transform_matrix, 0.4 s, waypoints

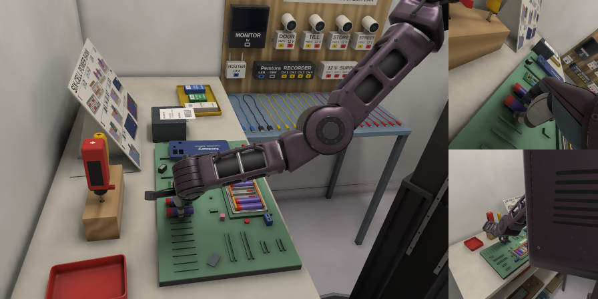R 464 -405 32, 0 0 -100, -47 -88 0, 5, tips 13 27 104, 13 53 105, 6 37 56, -8 34 51, -18 33 45. Base. Camera 778 101 603, -55 -63 -55, -78 62 7
matrix: 0.883 -0.469 0.003 0.464 -0.469 -0.883 -0.004 -0.405 0.004 0.002 -1.000 0.032; gripper: 0.005; thumb: 0.013 0.027 0.104; index: 0.013 0.053 0.105; middle: 0.006 0.037 0.056; ring: -0.008 0.034 0.051; little: -0.018 0.033 0.045
base: 0.000 0.000 0.000

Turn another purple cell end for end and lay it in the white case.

matrix: 0.887 -0.461 0.002 0.463 -0.461 -0.887 -0.003 -0.405 0.003 0.002 -1.000 0.056; gripper: 0.000; thumb: 0.014 0.040 0.100; index: 0.015 0.041 0.101; middle: 0.006 0.037 0.054; ring: -0.008 0.035 0.048; little: -0.018 0.034 0.044
